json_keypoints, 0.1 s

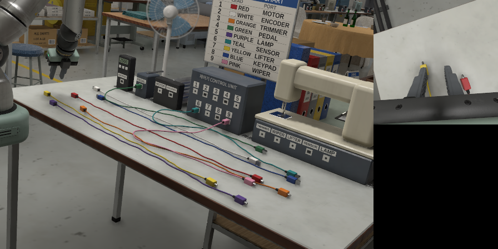R 477 284 884, 12 48 -87, 97 -24 0, 30. Base. Camera -611 -1223 1364, 75 58 -32, 64 -75 14
{"arm": {"points": [463.1, 226.3, 988.2, 453.3, 289.7, 883.8, 501.6, 277.8, 883.9]}, "base": [0.0, 0.0, 0.000]}

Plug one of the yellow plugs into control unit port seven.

{"arm": {"points": [449.0, 236.1, 974.6, 430.7, 298.2, 870.5, 480.2, 293.0, 870.6]}}
